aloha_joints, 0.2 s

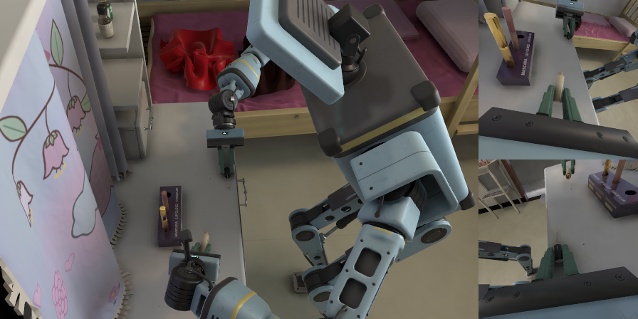R joints 64 62 -61 124 -81 39 -53, 379 -119 766, 4 84 -54, 100 -5 0, 17. L joints 87 53 -67 95 -57 69 -80, 474 166 802, -23 -79 -57, -96 27 0, 17. Torso joints 341. Base. Camera 483 800 1805, -10 -67 -73, -99 13 2
[1.515, 0.921, -1.177, 1.658, -0.987, 1.202, -1.394, 0.15, 1.118, 1.081, -1.065, 2.158, -1.412, 0.682, -0.927, 0.15, 0.341, 0.000, 0.000, 0.000]

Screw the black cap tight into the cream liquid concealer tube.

[1.517, 0.922, -1.176, 1.661, -0.987, 1.202, -1.389, 0.00, 1.121, 1.083, -1.064, 2.163, -1.412, 0.685, -0.920, 0.00, 0.341, 0.000, 0.000, 0.000]
